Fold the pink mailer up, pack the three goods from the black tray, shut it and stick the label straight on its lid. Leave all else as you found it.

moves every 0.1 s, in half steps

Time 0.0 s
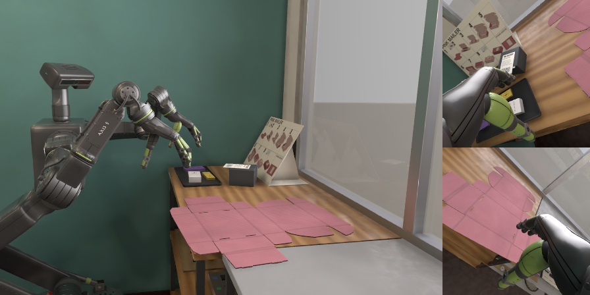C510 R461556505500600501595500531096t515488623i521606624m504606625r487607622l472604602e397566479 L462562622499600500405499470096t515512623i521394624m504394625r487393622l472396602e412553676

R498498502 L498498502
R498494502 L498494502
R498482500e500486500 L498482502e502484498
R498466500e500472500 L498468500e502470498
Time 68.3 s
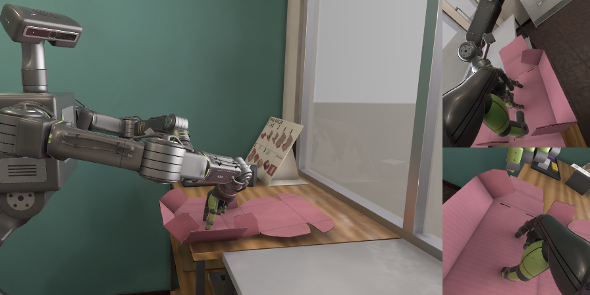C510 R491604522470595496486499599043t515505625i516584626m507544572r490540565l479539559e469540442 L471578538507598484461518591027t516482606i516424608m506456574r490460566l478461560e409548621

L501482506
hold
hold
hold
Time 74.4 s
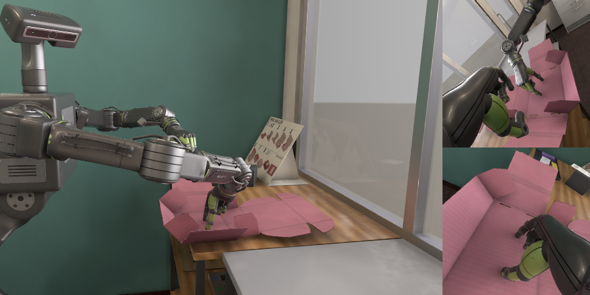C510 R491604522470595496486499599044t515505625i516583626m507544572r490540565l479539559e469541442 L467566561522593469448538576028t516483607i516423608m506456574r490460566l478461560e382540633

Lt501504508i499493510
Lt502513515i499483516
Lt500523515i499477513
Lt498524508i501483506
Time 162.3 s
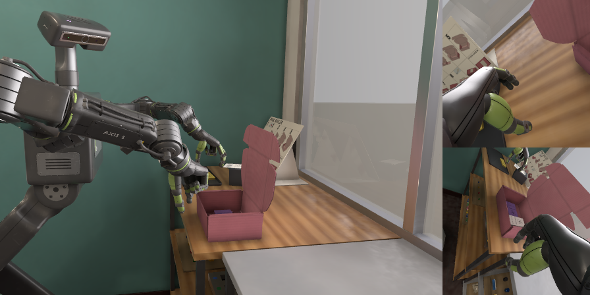C510 R479570464505598517531482593018t515524624i515570625m506544575r490540566l479539559e413503394 L489577598500600500403500476074t515497625i524409625m507409625r490460566l478460559e413530650

L486518627
L486516625500498500500
L486516625500496500500
L488514627
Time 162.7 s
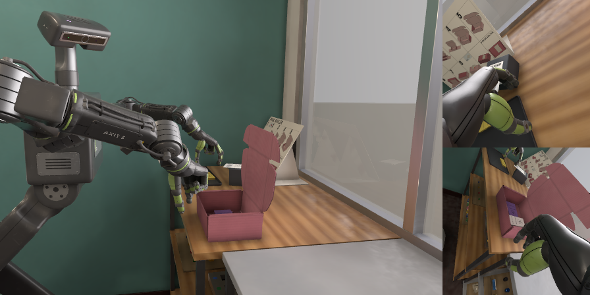C510 R479570464505598517531482593018t515524624i515570625m506544575r490540566l479539559e413503394 L487581626500600500403499474074t515497625i524409625m507409625r490460566l478460559e395530655

L488516625502496500500
L488518625e462492505
L490524622500498498500
L496534620500498498500
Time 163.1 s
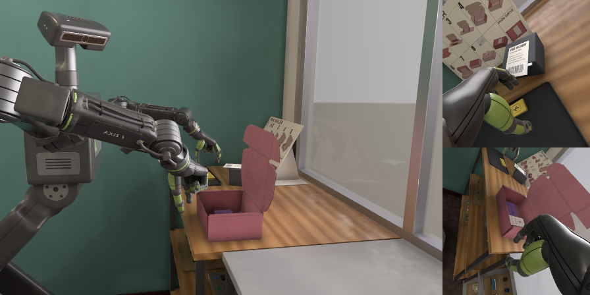C510 R479570464505598517531482593018t515524624i515570625m506544575r490540566l479539559e413503395 L486584650500600500404500472074t515497625i524409625m507409625r490460566l478460559e386530656

L498556609
L504564590502498500500
L503542552
hold
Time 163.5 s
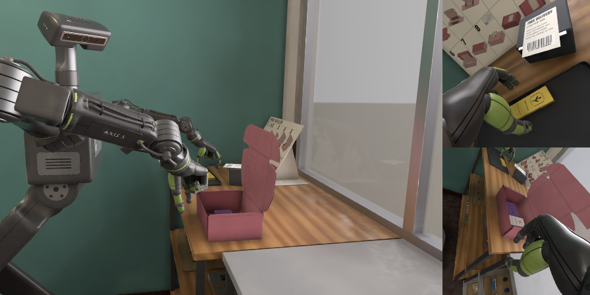C510 R479570465505598517531483593018t515524624i515570625m506544575r490540566l479539559e413503395 L486597672500600499404500471074t515497625i524409625m507409625r490460566l478460559e389533656

hold
hold
hold
hold
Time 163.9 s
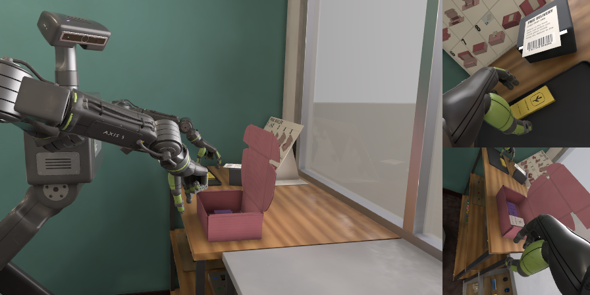C510 R479570464505598517531483593018t515524624i515570625m506544575r490540566l479539559e413503395 L486597672500600500404500471074t515497625i524409625m507409625r490460566l478460559e389533656

Lm500502500
Lt500504500i498495501m499516495
Lt500509500i494490500m498538478
Lt500513499i493488499m499542461
Lt500511499i494491498m501529459
